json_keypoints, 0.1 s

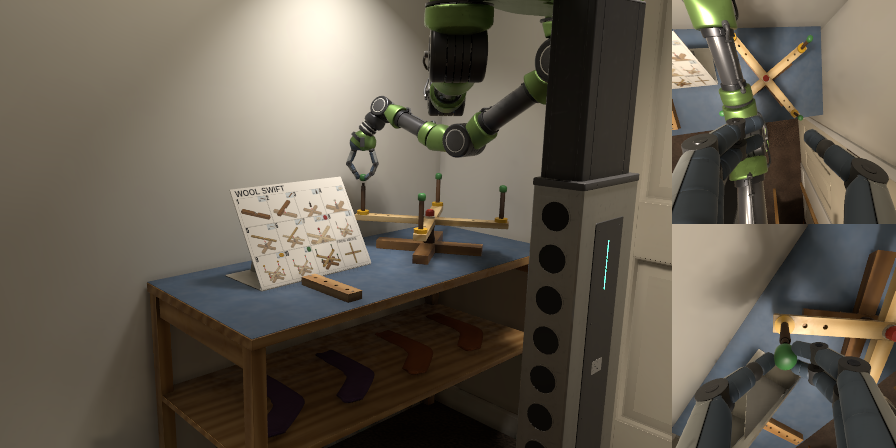R 775 -158 1054, 0 0 -100, -73 -68 0, 15, tips 0 -17 145, 12 17 146, -12 14 146. L 475 -296 1404, 13 -17 -98, -19 -97 15, 43, tips 0 31 145, 12 -30 147, -12 -30 147. Base. Camera -791 1313 1351, 74 -64 -21, -65 -76 0
{"right": {"points": [774.8, -157.7, 1173.6, 787.4, -145.6, 1053.6, 761.6, -169.8, 1053.7], "thumb": [0.0, -17.2, 144.6], "index": [11.5, 16.6, 145.5], "middle": [-11.5, 14.1, 145.9]}, "left": {"points": [459.7, -275.7, 1521.0, 468.9, -327.1, 1408.4, 480.9, -265.6, 1399.1], "thumb": [0.0, 30.6, 145.1], "index": [11.5, -30.1, 146.6], "middle": [-11.5, -29.6, 147.1]}, "base": [0.0, 0.0, 0.000]}

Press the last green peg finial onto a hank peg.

{"right": {"points": [777.0, -160.8, 1167.4, 784.3, -153.8, 1047.4, 769.3, -167.9, 1047.4], "thumb": [0.0, -8.2, 141.6], "index": [11.5, 9.1, 143.2], "middle": [-11.5, 7.4, 143.1]}, "left": {"points": [459.8, -275.7, 1520.9, 469.0, -327.1, 1408.3, 481.0, -265.7, 1399.1], "thumb": [0.0, 30.4, 145.0], "index": [11.5, -30.2, 146.6], "middle": [-11.5, -29.8, 147.0]}, "base": [0.0, -0.1, 0.000]}
